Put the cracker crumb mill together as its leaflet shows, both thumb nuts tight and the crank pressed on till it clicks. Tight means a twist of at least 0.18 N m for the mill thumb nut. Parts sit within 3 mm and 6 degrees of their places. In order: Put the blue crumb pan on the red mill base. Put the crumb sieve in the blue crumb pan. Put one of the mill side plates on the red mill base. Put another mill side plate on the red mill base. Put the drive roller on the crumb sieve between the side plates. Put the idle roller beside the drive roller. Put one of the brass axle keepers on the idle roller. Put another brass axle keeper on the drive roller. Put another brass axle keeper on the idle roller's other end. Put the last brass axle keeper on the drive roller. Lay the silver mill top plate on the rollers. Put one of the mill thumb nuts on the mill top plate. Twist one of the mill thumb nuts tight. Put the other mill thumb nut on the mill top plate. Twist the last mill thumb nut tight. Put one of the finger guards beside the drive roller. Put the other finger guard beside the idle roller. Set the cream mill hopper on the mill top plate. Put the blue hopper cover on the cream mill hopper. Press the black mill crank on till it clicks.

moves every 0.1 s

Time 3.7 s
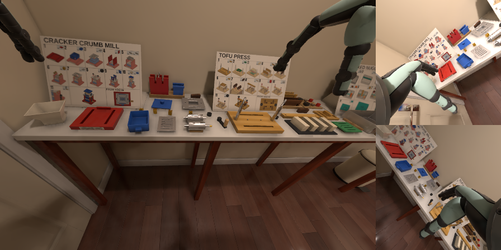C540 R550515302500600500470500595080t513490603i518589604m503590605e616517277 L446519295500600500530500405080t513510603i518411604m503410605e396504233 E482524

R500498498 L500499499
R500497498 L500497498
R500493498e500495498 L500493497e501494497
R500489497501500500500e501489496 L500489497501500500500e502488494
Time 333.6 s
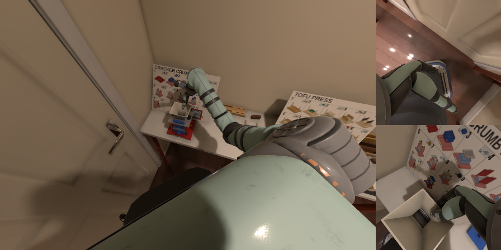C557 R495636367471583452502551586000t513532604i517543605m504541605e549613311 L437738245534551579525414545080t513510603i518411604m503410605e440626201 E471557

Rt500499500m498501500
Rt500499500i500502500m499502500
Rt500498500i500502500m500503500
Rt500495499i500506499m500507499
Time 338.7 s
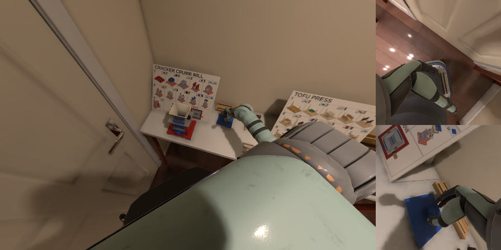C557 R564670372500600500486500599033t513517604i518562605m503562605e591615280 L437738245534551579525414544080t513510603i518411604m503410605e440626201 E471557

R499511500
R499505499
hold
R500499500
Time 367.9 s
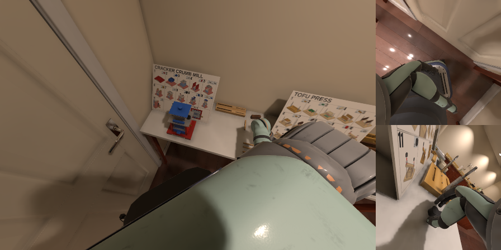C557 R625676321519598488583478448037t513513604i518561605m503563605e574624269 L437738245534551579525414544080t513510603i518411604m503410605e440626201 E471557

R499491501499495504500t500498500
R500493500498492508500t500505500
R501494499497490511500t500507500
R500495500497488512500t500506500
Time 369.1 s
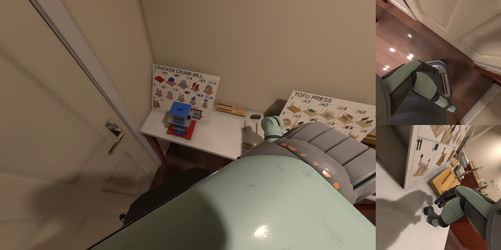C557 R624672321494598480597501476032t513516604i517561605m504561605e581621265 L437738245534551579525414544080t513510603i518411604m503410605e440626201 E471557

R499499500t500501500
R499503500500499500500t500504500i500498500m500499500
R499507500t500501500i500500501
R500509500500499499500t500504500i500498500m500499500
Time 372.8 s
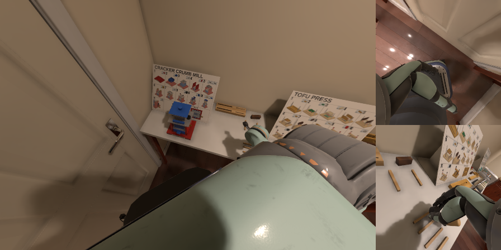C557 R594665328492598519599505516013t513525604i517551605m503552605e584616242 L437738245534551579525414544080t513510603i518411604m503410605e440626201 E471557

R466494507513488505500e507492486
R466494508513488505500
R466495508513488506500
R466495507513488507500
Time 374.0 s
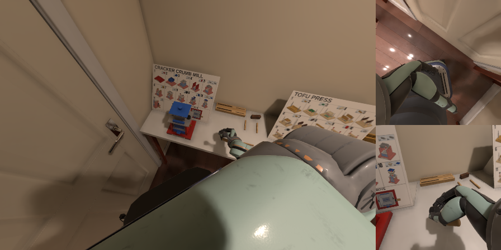C557 R548658339443566549572512568013t513525604i517551605m503552605e588612237 L437738245534551579525414544080t513510603i518411604m503410605e440626201 E471557

R467497509509487511500
R467497510508488511500
R467498510507488512500
R467498510507488512500
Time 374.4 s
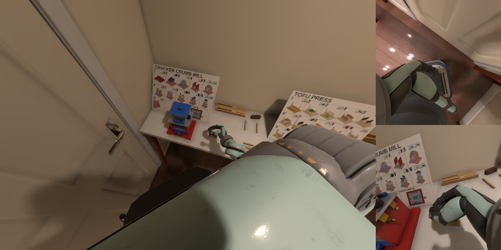C557 R533657343424548544556514582013t513525604i517551605m503552605e588615243 L437738245534551579525414544080t513510603i518411604m503410605e440626201 E471557

R467498510507487512500
R468499509506488513500
R470500509505489512500
R474501508504490510500
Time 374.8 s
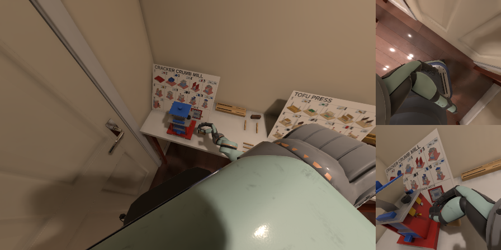C557 R518656346410529533538514591013t513525604i517551605m503552605e585618252 L437738245534551579525414544080t513510603i518411604m503410605e440626201 E471557

R481503506502492508500
R489504504501495505500
R495502502t500514496i500493498
Rt500511497i500495499m501494498
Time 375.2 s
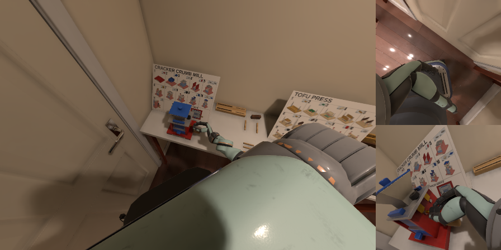C557 R512657347406521526529515595013t513525604i517551605m503552605e584620257 L437738245534551579525414544080t513510603i518411604m503410605e440626201 E471557

hold
Ri499494498
hold
hold
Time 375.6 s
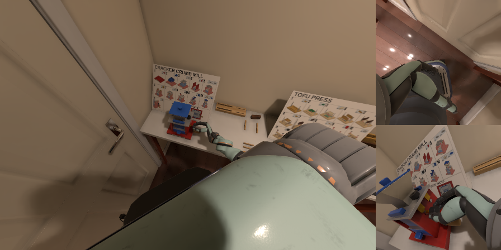C557 R512657348406521526529515595014t513525604i517551605m504552605e584620257 L437738245534551579525414544080t513510603i518411604m503410605e440626201 E471557

hold
R499500501
hold
R500499501
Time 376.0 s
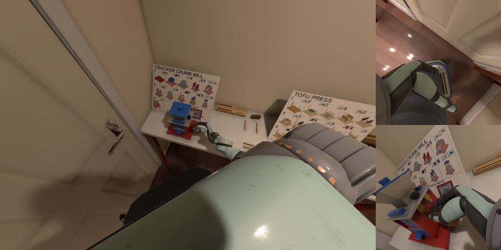C557 R512657348406521526529515594014t513525604i517551605m504552605e584620258 L437738245534551579525414544080t513510603i518411604m503410605e440626201 E471557

hold
hold
R497498501500500499500
R495497501499501497500
R495498501
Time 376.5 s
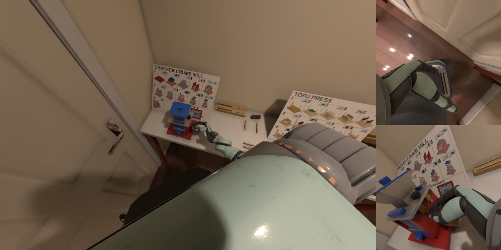C557 R511657348406523527530515594014t513525604i517551605m504552605e583620258 L437738245534551579525414544080t513510603i518411604m503410605e440626201 E471557

R496499501
R496499502
R497499502
R497499501
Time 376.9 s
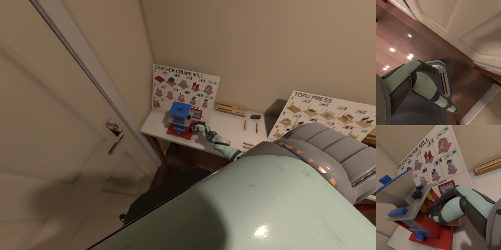C557 R510657349406523527530515594014t513525604i517551605m504552605e582621258 L437738245534551579525414544080t513510603i518411604m503410605e440626201 E471557

R497499501
hold
hold
hold
R499499500
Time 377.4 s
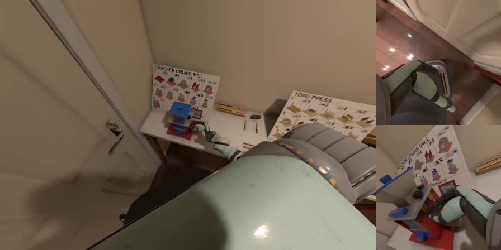C557 R509657349406523527530515594014t513525604i517551605m504552605e582621259 L437738245534551579525414544080t513510603i518411604m503410605e440626201 E471557

R498499501
R496499501
R496499501
R496499502
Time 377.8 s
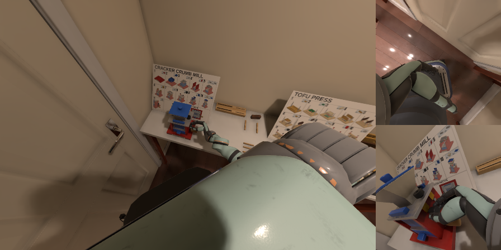C557 R508657349406523527530515594014t513525604i517551605m504552605e581621259 L437738245534551579525414544080t513510603i518411604m503410605e440626201 E471557

R496498502
R495498501t501513496m500493497
R495499502t502515496i500493498
R495499502t502517494i500492497m500492496
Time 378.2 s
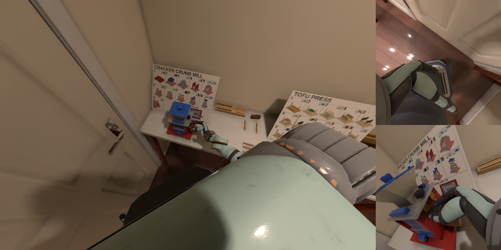C557 R507657350406523527530515594014t513525604i517551605m503551605e580621260 L436738245534551579525414544080t513510603i518411604m503410605e440626201 E471557

hold
R497499501
R498499501t502516495i500492498
R500499500
R501498500
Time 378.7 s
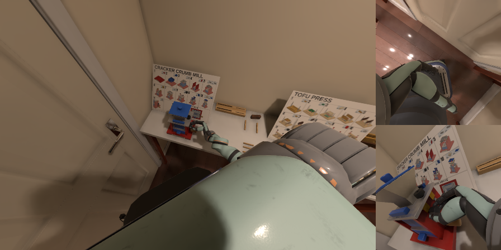C557 R507657349406523526530515594013t513525604i518551605m503552605e581621259 L437738245534551579525414544080t513510603i518411604m503410605e440626201 E471557

R502498500t501514496i500493498m501493497
R503499499t500511497i500495498m501494497
hold
Rt501513496i499494498m500493497
Rt501515496i499493498
Rt501517495i499492498m500492497
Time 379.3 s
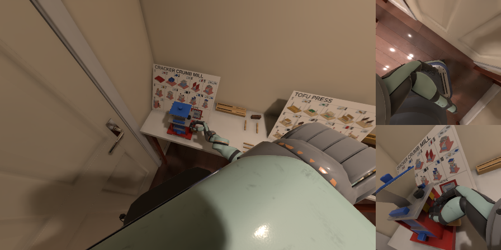C557 R508657349406523526530515594014t513525604i518551605m504552605e582621259 L437738245534551579525414544080t513510603i518411604m503410605e441626201 E471557

Rt501516495i499491497
R501499500m500492496
R500499500
R500499501
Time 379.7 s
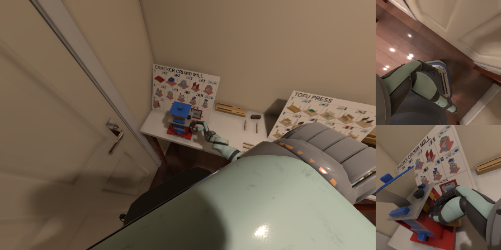C557 R508657349406523527530515594013t513525604i517551605m503552605e581621259 L437738245534551579525414544080t513510603i518411604m503410605e440626201 E471557

R499499501t501512496i500494498m501494497
Rt500504499i500498499m500498499
Rt500499500i500501500m500501500
Rt500499500i500501500m500501500
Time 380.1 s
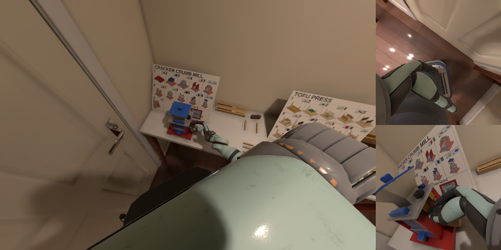C557 R508657349406523526530515594016t513523605i517552605m503553605e581621259 L437738245534551579525414544080t513510603i518411604m503410605e440626201 E471557

Rt500499500i500502500m500502500
Rt500498500i500503500m500503500
Rt500495500i500507500m500506500
Rt500492500i500509500m500508500
Rt500495500i500507500
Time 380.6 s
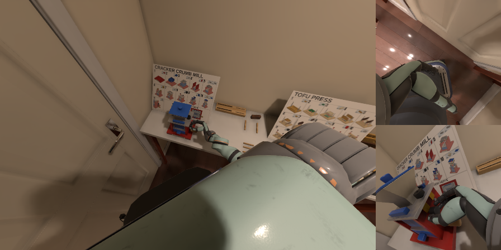C557 R508657349406523527530515594027t513519605i517559605m503558605e581621259 L437738245534551579525414544080t513510603i518411604m503410605e440626201 E471557

hold
hold
hold
R500499500t500498500i500502500m500502500
R505499498t500497500i500503500m500504500
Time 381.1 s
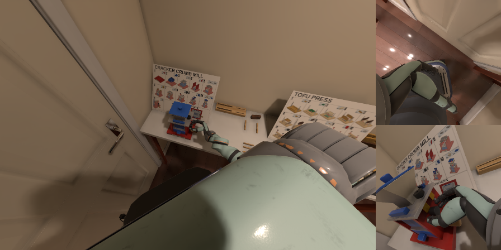C557 R508657349406523527530515594035t513516605i517563605m503563605e581621259 L437738245534551579525414544080t513510603i518411604m503410605e440626201 E471557

R511499497
R519499494
R526498492t500498500i500502500m500502500
R528494490t500493500i500507500m500507500
